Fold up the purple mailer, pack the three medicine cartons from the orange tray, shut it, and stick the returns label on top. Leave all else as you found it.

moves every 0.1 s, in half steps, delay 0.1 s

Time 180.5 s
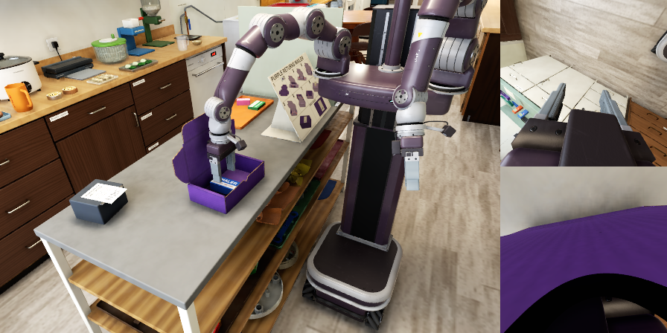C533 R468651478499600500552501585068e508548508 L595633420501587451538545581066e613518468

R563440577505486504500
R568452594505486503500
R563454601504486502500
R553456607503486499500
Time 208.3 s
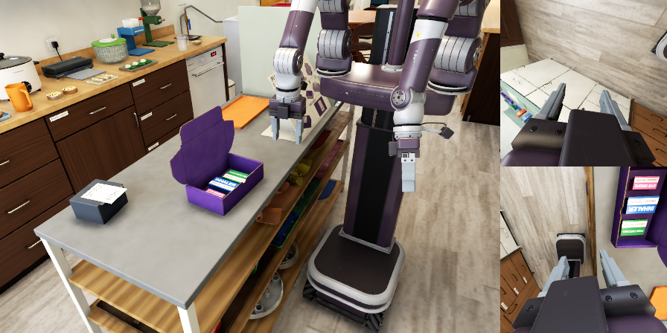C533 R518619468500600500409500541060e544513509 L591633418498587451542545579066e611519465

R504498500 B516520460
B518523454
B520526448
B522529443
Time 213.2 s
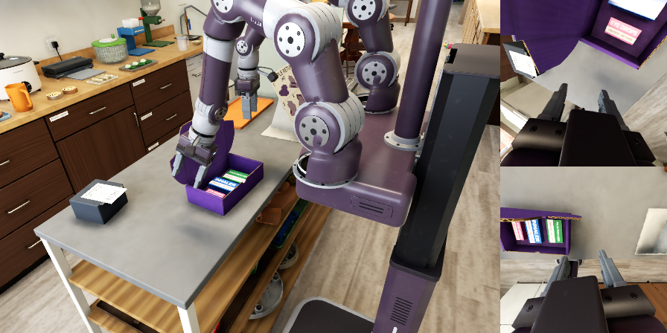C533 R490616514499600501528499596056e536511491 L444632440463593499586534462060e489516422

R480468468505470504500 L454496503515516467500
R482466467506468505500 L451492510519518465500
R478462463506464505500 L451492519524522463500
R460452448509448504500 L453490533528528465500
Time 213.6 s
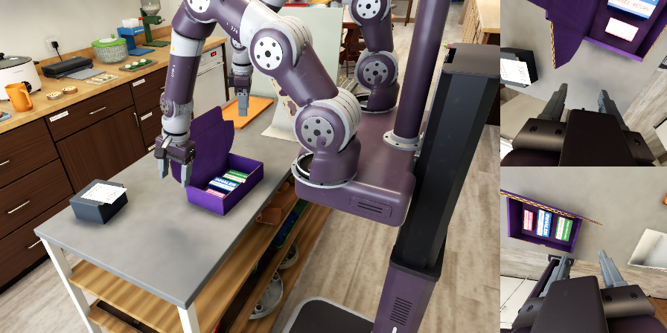C533 R486609507495600505505495600056e538508485 L435632439484598506589517457060e477516418

R441442434513432506500 L464492529521526475500
R424450433514424504500 L484494515511514485500
R414464439514422502500 L499496506
R407480449513424502500
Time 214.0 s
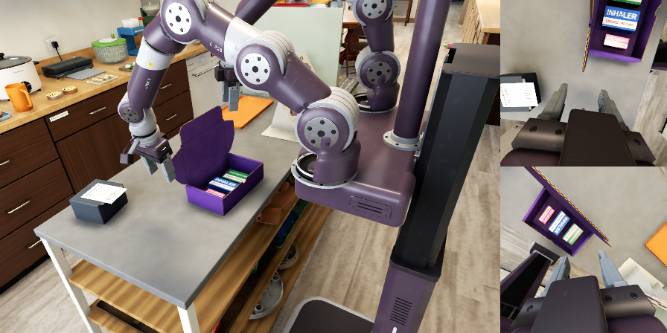C533 R473599494488599510461486591056e538505478 L427630444506598521583507445060e468523415

R411492458512432499500
R430500469509448500500
R455500479506466501500
R480500491502484501500
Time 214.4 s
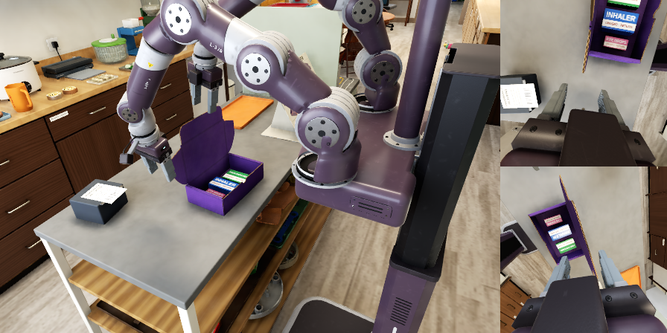C533 R455596485484598512423480560056e527511473 L427630445506597522583507445060e468523415

R496498498
R504498502499500502500 L504498500
hold
hold
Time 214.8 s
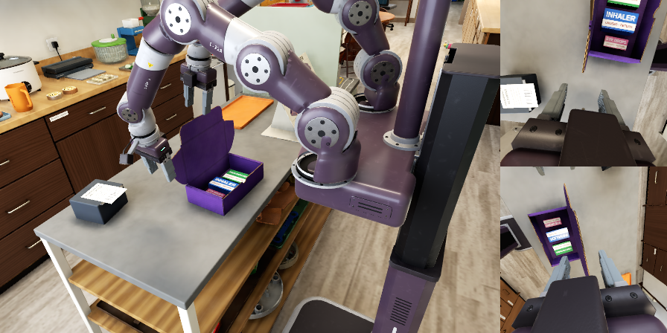C533 R452596484483598512418479554056e525513473 L427630445506597522583507445060e468523415

hold
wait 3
R504498502 L504496502
R505498503 L505496504
hold
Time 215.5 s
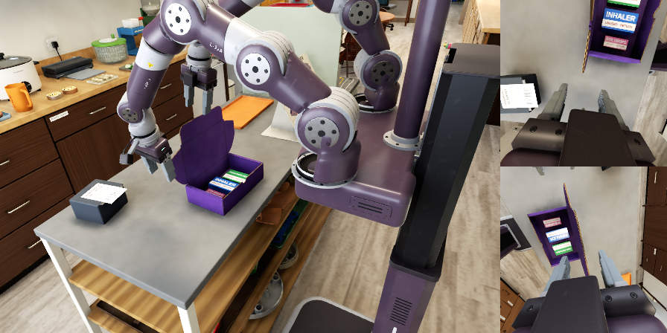C533 R452596484483598512419479554056e525513473 L427630445506597522583507445060e468523415

hold
hold
R502540501496500494500
R501582503493500488494 L500500500
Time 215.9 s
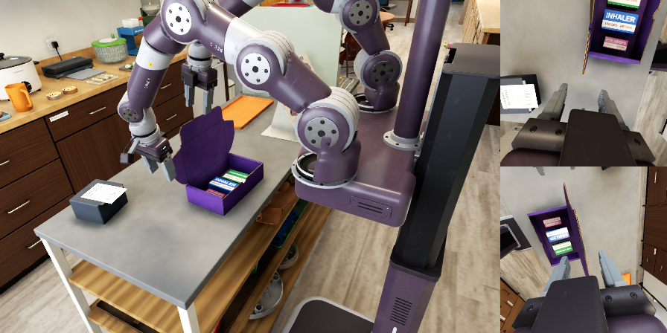C533 R452597484483598511419480554056e526512473 L428630445506597522583507445060e468523415

R501596503492500489500 L487510509504500506500
R504586500494500493472 L475516519511502510500
R514566493498500499500 L468514531510502507500
R521542488502500505500 L467508537505500503500
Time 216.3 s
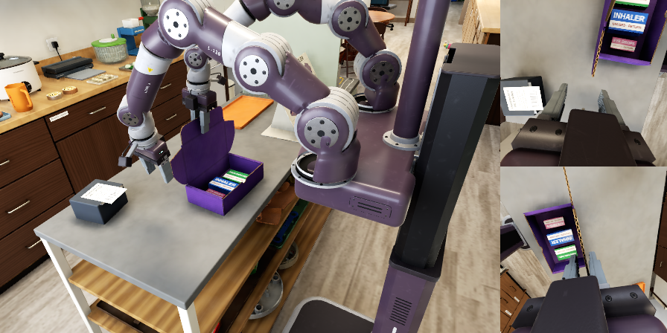C533 R452617484491599507417489555022e517523475 L423633448502597526583513445060e467525415

R518518491 L481504526
L496500509502500501500
R504500500
R502500501500500500478
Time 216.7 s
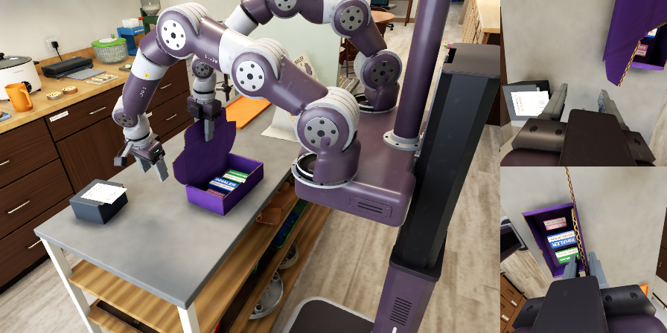C533 R455620483489599508418486555022e518523474 L420634452502596528583514445060e465530417

hold
hold
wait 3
L517502526504500497500
L531506546506500496500
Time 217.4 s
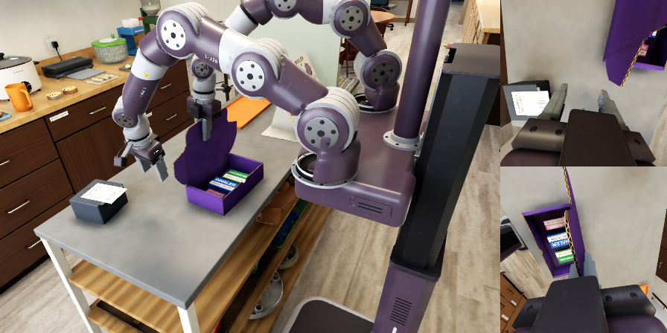C533 R455621483489599508417486555006e517523474 L420634452502596528583514445060e465530417

L538508536507502494500
L541506513509502495500
L543506503510500494500
L543506498511500492500
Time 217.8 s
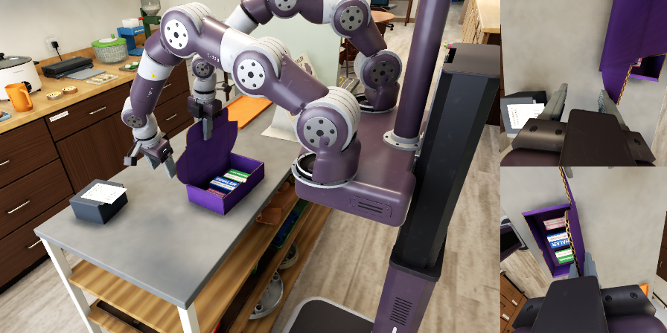C533 R455621483489599508417487555006e518523474 L426635458506594533582514445060e466530420

L544504501513502491500
L547504504516502490500
L546506511516502490500
L542506518514502489500
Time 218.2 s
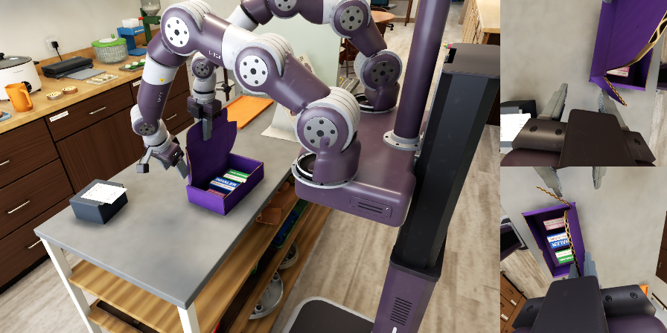C533 R455620483489599507417487554006e517523474 L435637459511590541583514446060e466529418

L537506524509502491500
L527504528504502497500
L519504529
L514502527
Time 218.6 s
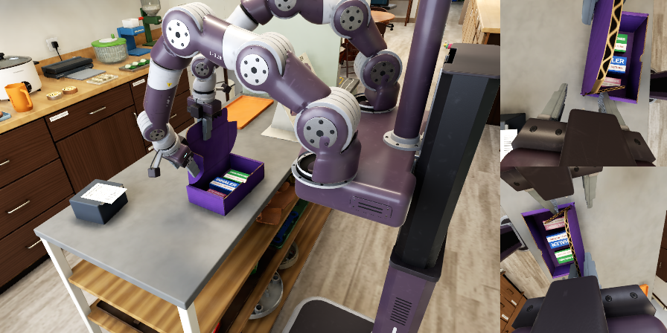C533 R455620483489599508417487555006e517523474 L442638464517587547583514445060e467530420

L507500517
L506500510500500500460
L504500506499500502460
L505500504497500501460
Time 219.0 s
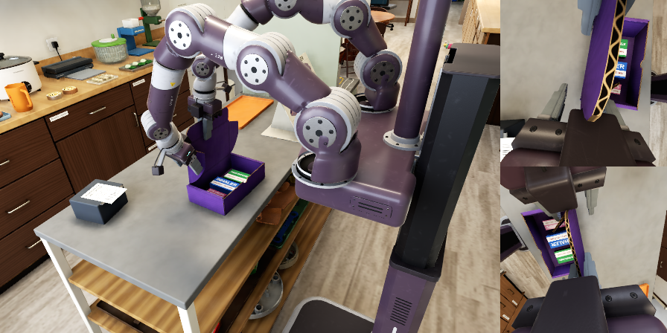C533 R455620483489599508418487555006e518523475 L443638467517586548583514445051e467531421

L503498504496500503478
L505500503
hold
hold
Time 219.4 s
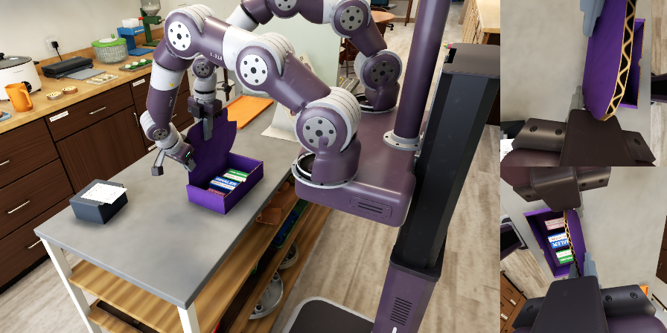C533 R455621483489599507417487554006e518523475 L443638467518585549582514445007e467531421

R497498496
hold
hold
R497498496501502503518
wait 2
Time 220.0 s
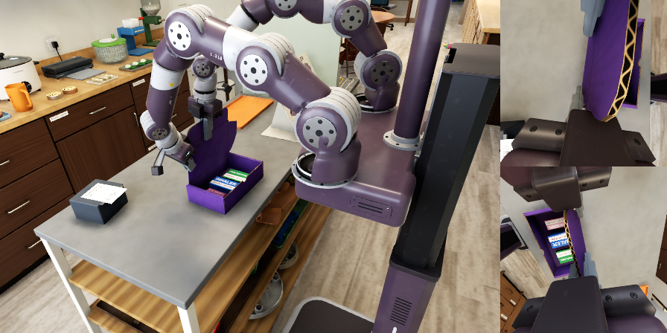C533 R455621483489599507417487554006e518523475 L443638467518586548582514445007e467531422

L502500501496498503500
R504476500502502501516
R507438499505502504500
R505410498505500509518
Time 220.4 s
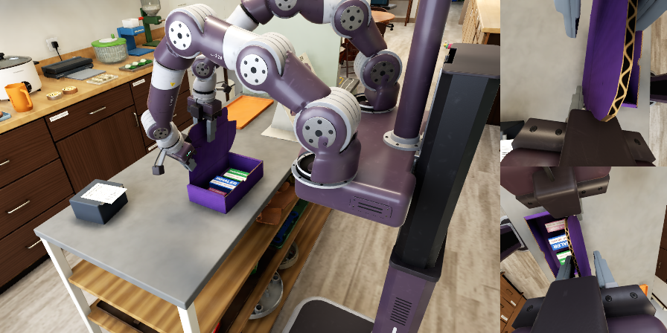C533 R455619482488599508417486555040e518522474 L443638467518586548582513445007e467531422

R499400502506500510500
R491414509506500510500
R482446514
R473476520503500504500
